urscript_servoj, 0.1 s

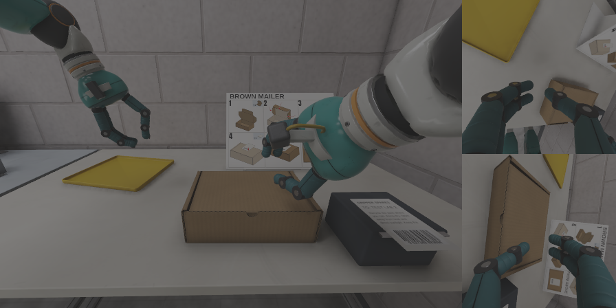R joints 77 60 -80 136 21 -71 90, 464 -86 157, 74 27 -61, 59 16 79, 30, tips 0 -24 145, 12 23 147, -12 23 147. L joints 99 59 -97 69 -54 59 -54, 607 215 169, 15 -38 -91, 24 -88 41, 17, tips 0 18 145, 12 -17 146, -12 -17 146. Torso joints 480. Base. Camera 201 -2 274, 94 -2 -35, -2 -100 0
servoj([1.3365, 1.0504, -1.3930, 2.3751, 0.3653, -1.2395, 1.5745]) # right
rq_move(195) # right
set_thumb([0.000, -0.024, 0.145]) # right
set_index([0.012, 0.023, 0.147]) # right
set_middle([-0.012, 0.023, 0.147]) # right
servoj([1.7266, 1.0364, -1.6855, 1.2115, -0.9429, 1.0217, -0.9424]) # left
rq_move(220) # left
set_thumb([0.000, 0.018, 0.145]) # left
set_index([0.012, -0.017, 0.146]) # left
set_middle([-0.012, -0.017, 0.146]) # left
set_torso([0.480])
set_base([0.000, 0.000, 0.0000])

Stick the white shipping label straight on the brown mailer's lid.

servoj([1.2887, 1.0672, -1.4370, 2.4186, 0.1525, -1.2500, 1.6044]) # right
set_index([0.012, 0.023, 0.146]) # right
set_middle([-0.012, 0.023, 0.146]) # right
servoj([1.7193, 1.0832, -1.6817, 1.1852, -0.9205, 1.0732, -0.9694]) # left
rq_move(219) # left
set_thumb([0.000, 0.017, 0.145]) # left
set_index([0.012, -0.018, 0.146]) # left
set_middle([-0.012, -0.016, 0.146]) # left
